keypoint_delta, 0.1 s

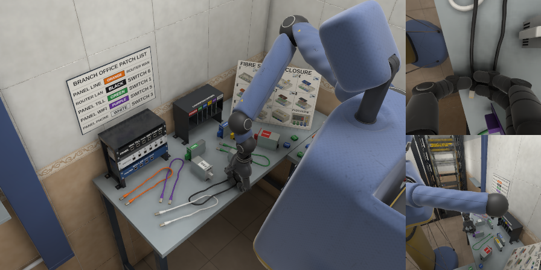R 157 1201 1003, -5 100 8, -50 -10 86, 3, tips 0 -14 158, 15 9 158, -15 14 159. Base. Camera 1205, 0 67 74, 100 -1 0

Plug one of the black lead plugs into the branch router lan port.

R500501501497500503501501495t500514491i500492495m500488495 B500500500
